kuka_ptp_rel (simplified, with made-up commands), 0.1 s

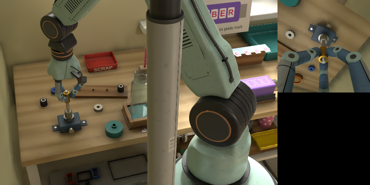R joints -24 25 110 -4 38 -43, 415 188 139, 1 1 -100, 35 94 1, 13, tips 0 -15 146, 12 7 146, -13 8 146. Torso joints 289. Base. Camera -378 503 889, 60 -45 -66, -56 -83 5

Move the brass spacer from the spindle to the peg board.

PTP_REL {A1 -0.08, A2 -1.58, A3 -0.68, A4 0.14, A5 2.26, A6 -0.13}
GRIP(0.0)
SET_thumb({thumb_x 0.0, thumb_y 1.0, thumb_z -0.5})
SET_index({index_x -1.9, index_y -0.3, index_z -0.5})
SET_middle({middle_x 1.8, middle_y -1.0, middle_z -0.4})
